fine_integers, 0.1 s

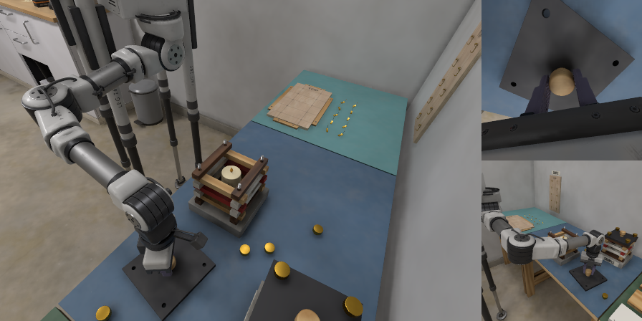R 709 -291 36, 0 -1 -100, 80 -60 0, 35. Base. Camera 985 -347 613, -52 51 -69, 66 75 6
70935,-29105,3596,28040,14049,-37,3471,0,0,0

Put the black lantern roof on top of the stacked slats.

70935,-29104,4196,28038,14052,-39,2617,-21,6,0
